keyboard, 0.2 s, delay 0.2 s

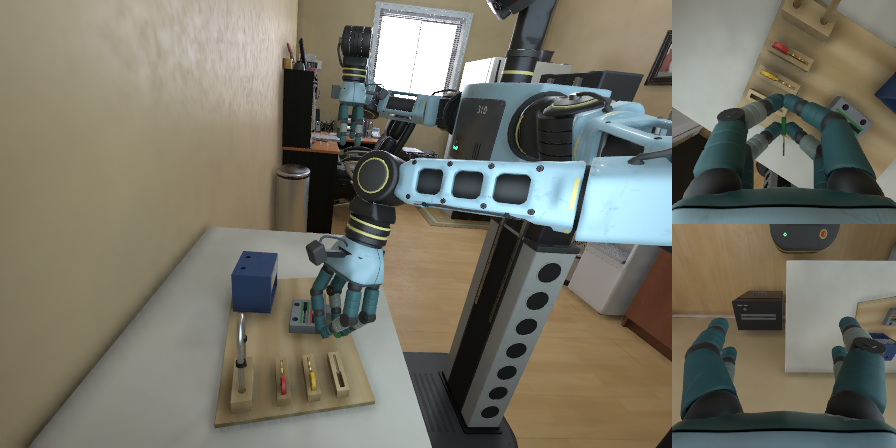R 42 107 847, 0 100 0, 6 0 -100, 112, tips 19 -66 131, 19 66 131, -19 66 131, -19 -66 131. L 25 311 354, -23 95 -20, -63 1 77, 0, tips 19 5 130, 19 -6 130, -19 -9 131, -19 8 131. Base. Camera 394, 4 39 92, 100 -9 0

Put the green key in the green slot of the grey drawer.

L> a8 r1 w23 e21
